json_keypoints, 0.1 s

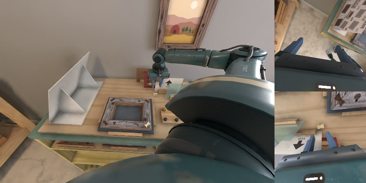R 370 -517 103, 6 -14 -99, 64 76 -7, 38. L 596 253 416, 29 -19 -94, -56 -83 -1, 110. Base. Head -45 42. Camera 88 -59 522, 52 -53 -67, -71 -71 0
{"right": {"points": [362.7, -500.2, 221.9, 351.5, -539.1, 105.3, 388.6, -494.8, 101.3]}, "left": {"points": [561.8, 275.7, 528.3, 560.1, 199.4, 415.1, 632.5, 307.4, 415.9]}, "base": [0.0, 0.0, 0.000], "head": [-0.786, 0.734]}

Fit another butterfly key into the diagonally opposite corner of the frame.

{"right": {"points": [364.5, -500.1, 189.8, 352.4, -539.6, 73.5, 389.9, -495.6, 69.1]}, "left": {"points": [562.1, 275.4, 528.1, 560.4, 199.1, 414.9, 632.8, 307.1, 415.7]}, "base": [0.1, 0.2, 0.000], "head": [-0.784, 0.734]}
